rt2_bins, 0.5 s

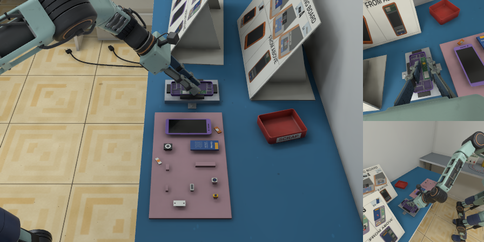R 646 345 847, 66 -12 -74, -18 -98 0, 21. Camera 430 -632 1692, 13 70 -70, 98 -18 0

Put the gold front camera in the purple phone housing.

0 128 119 139 128 128 128 224
